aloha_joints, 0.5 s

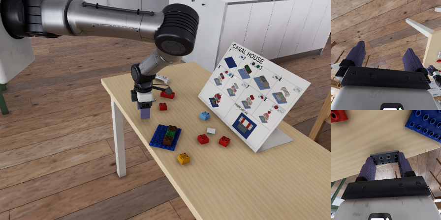R joints 72 104 -122 128 58 -50 107, 183 -489 49, 0 0 -100, -95 -31 0, 56. L joints 82 42 -74 106 85 -97 -113, 521 177 300, 7 -6 -100, 7 -100 7, 94. Torso joints 383. Base. Camera -675 -606 640, 83 3 -56, 6 -100 5
[1.431, 0.725, -1.294, 1.856, 1.483, -1.687, -1.967, 1.00, 1.256, 1.814, -2.135, 2.234, 1.004, -0.867, 1.861, 0.60, 0.383, 0.000, 0.000, 0.000]

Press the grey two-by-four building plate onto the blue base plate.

[1.431, 0.725, -1.294, 1.855, 1.482, -1.687, -1.967, 1.00, 1.226, 2.000, -2.157, 2.189, 1.073, -0.773, 1.976, 0.50, 0.383, 0.000, 0.000, 0.000]
